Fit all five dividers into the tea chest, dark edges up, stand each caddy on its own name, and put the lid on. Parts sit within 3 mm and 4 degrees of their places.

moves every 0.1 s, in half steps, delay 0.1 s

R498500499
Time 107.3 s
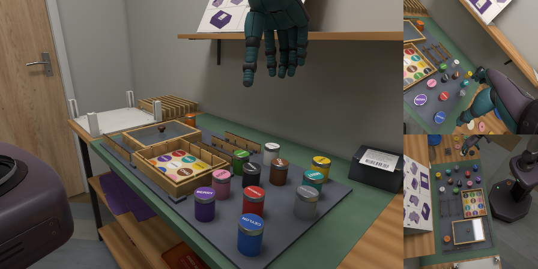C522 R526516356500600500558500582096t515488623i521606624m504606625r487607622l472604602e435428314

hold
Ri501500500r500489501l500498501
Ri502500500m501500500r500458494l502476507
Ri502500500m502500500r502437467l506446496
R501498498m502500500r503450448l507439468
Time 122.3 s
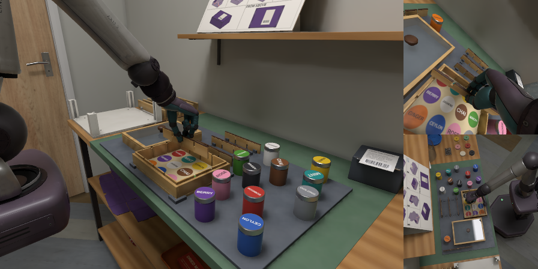C522 R486573424502600495576501565002t514539624i521555625m504555625r490540566l479539560e423455366

hold
hold
hold
hold
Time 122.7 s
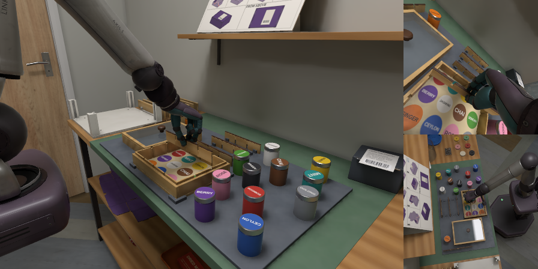C522 R488575423503600495576501565002t514539624i521555625m504555625r490540566l479539560e425456367

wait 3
R496504495
R496508495
R498512496
R502512501
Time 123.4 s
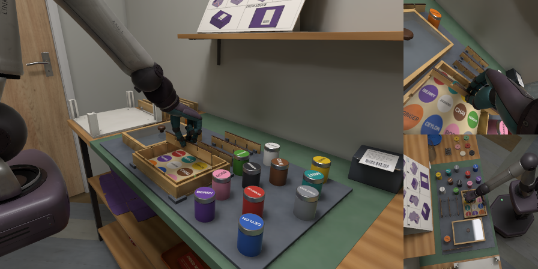C522 R487576423503600496576501565002t514539624i521555625m504555625r490540566l479539560e424456368

R501510498499500502500
R498506496
R499504497
R500504500
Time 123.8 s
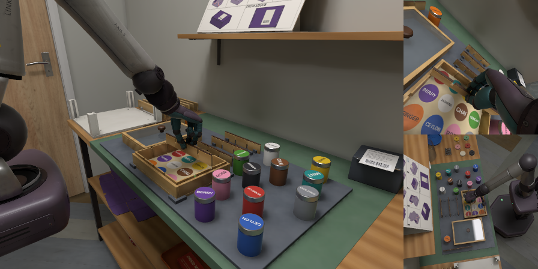C522 R487578423502600495576502565002t514539624i521555625m504555625r490540566l479539560e425456369

R500504500
R498504496
R499504497
R501504498
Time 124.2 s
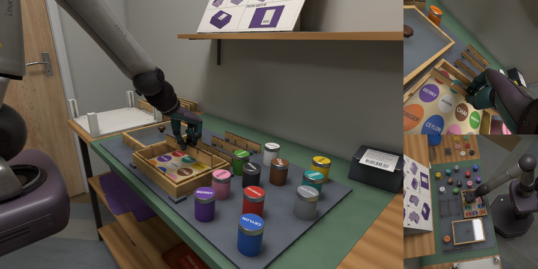C522 R487578423502600495576502565002t514539624i521555625m504555625r490540566l479539560e426457370

R499504497
R498502496
hold
R499500497
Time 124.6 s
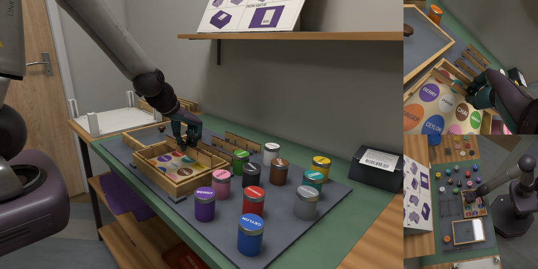C522 R487579423502600495576502565002t514539624i521555625m504555625r490540566l479539560e426457371

hold
hold
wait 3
R498500499
R497500501503500499500
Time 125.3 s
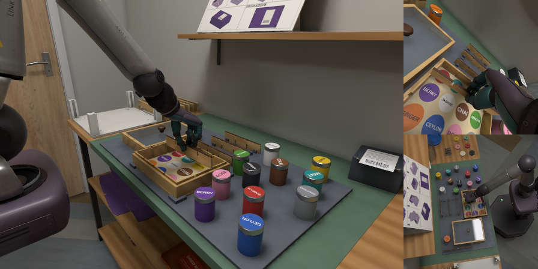C522 R487579423502600495576502565002t514539624i521555625m504555625r490540566l479539560e426457371

R497502501504500500500
R498502499505500503500
R499504497
R502504497
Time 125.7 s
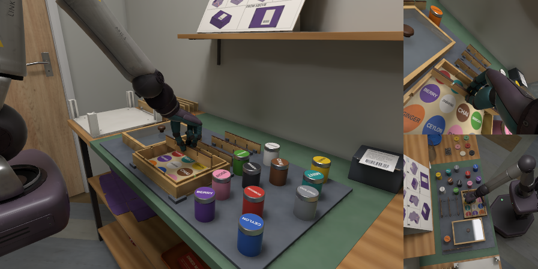C522 R487580423502600497576501565002t514539624i521555625m504555625r490540566l479539560e426457371

R502504497502500501500
R499504497
R499506497
R499508497
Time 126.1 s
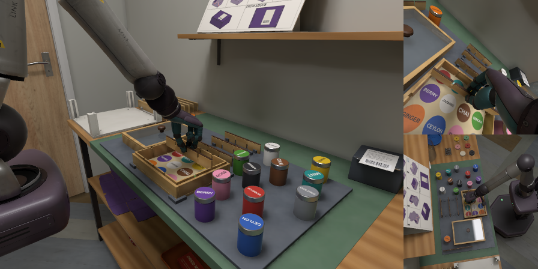C522 R487581423501600498576501565002t514539624i521555625m504555625r490540566l479539560e428457371

R499512497
R499512497
R499514497
R498514499
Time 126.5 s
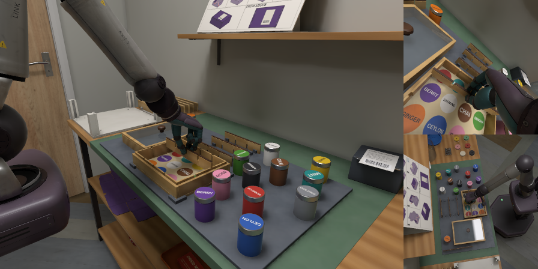C522 R487582423501600498576501565002t514539624i521555625m504555625r490540566l479539560e428458373

R499514497
R499514497
R499514497
R499514497
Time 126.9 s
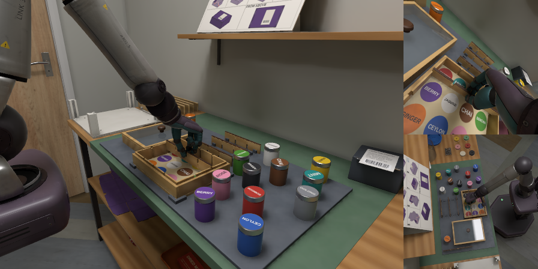C522 R487585423500600498576501565002t514539624i521555625m504555625r490540566l479539560e429459376

R500514500
R499514497
R499512497
R499506497
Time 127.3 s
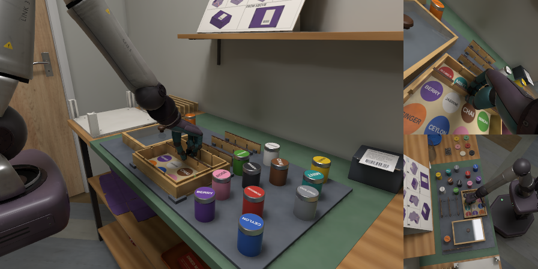C522 R487587423500600498576501565002t514539624i521555625m504555625r490540566l479539560e430460379

hold
hold
Rt500501500i500500501m500501500
Rt499500500i500500501m500500501
Rt500498500i500502500m500502500
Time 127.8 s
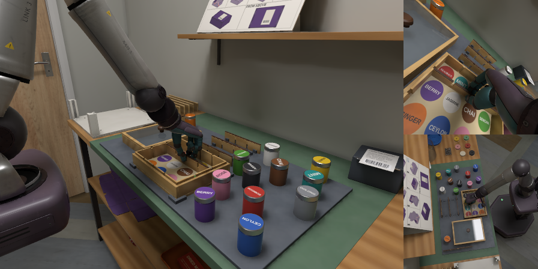C522 R487588423501600498576501565003t514538625i521556625m504556625r490540566l479539560e430461380

R498496499t500497500i500503499m500503500
R498476503
R494456513500498500500t500497500m500502500
R486436541500488500500t501498500i501501501m501501500
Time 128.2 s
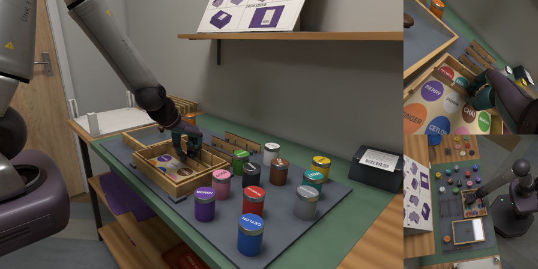C522 R487587424500600498576501565009t514535625i521559625m504559626r490540566l479539560e430460379

R477432572500476500500i502501501m502501500
R467448604500458500500i502501500m502501500
R462466620502442501500
R458484625502432501500
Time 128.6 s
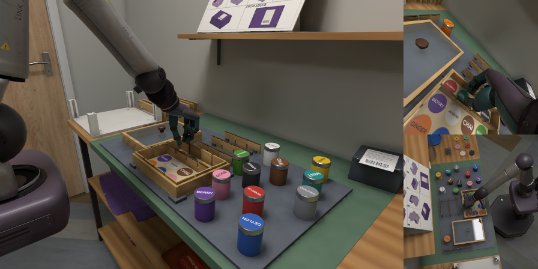C522 R484578435501600497565501576011t515534625i523560625m506560625r490540566l479539560e430458370

R460492621503428502500i501500500
R462494620503428502500
R462496615503428502500e637584491
R464494612503428502500e632598504
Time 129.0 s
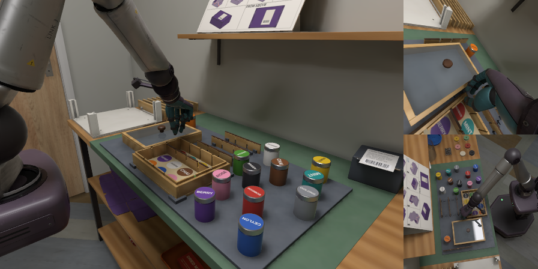C522 R477577455501600497532502595011t515534624i524560625m506560625r490540566l479539560e449465365

R465496610503428502500
R466496608503428502500
R465498610503428502500
R464498612502428501500
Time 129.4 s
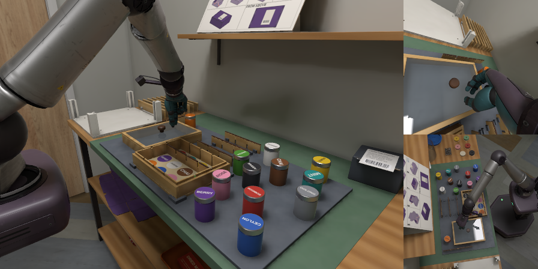C522 R472576473501600499492501600011t515534625i524560625m506560625r490540566l479539560e469481367

R461498617502428501500
R459500623502428501500
R458502629502430501500
R456512628502442501500
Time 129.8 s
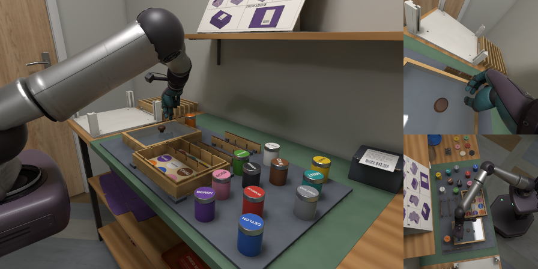C522 R466576492501600499454501589011t515534625i524560625m506560625r490540566l479539560e479501381

R459522620502460501500
R468532591502478501500
R479536557
R491526525
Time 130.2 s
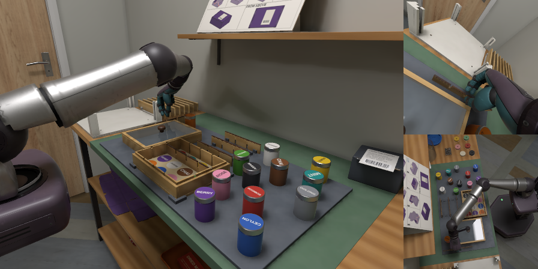C522 R460580511500600500435500576011t515534625i524560625m506560625r490540566l479539560e473517403

R498514508
hold
hold
hold
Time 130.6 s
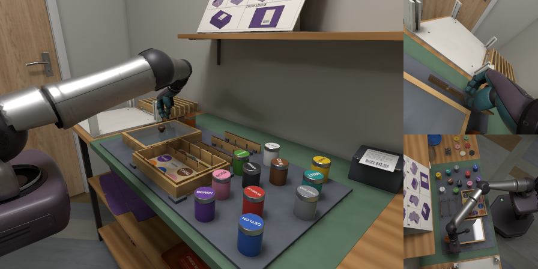C522 R459583513500600500435500576011t515534625i524560625m506560625r490540566l479539560e471520407

R499496497500500500500
hold
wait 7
R499512497
R499526497
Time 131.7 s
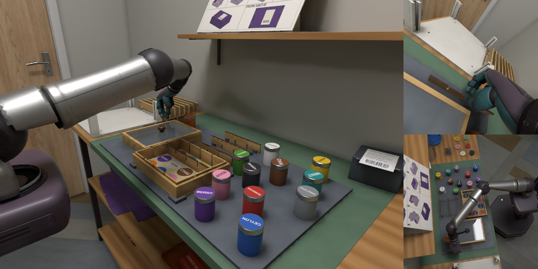C522 R459582513500600500435500576011t515534625i524560625m506560625r490540566l479539560e470520407

R499536497
R499534497
R499524497
Re503516499
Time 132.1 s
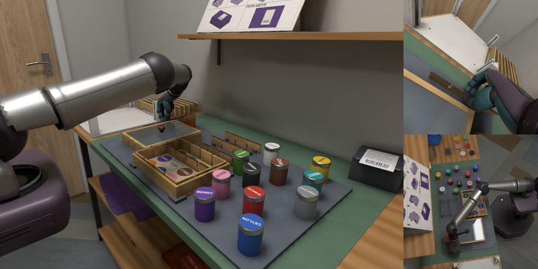C522 R459588513500600500435500576011t515534625i524560625m506560625r490540566l479539560e471523407

hold
hold
hold
hold
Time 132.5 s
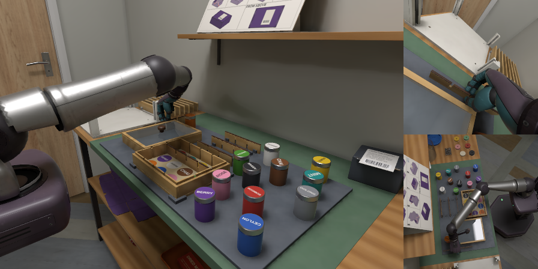C522 R459589513500600500435500576011t515534625i524560625m506560625r490540566l479539560e471524407

Rt501505500i497493500m498494500
hold
Ri498496500
Rt500503500i500499500
Rt500505499i500499500m500499499
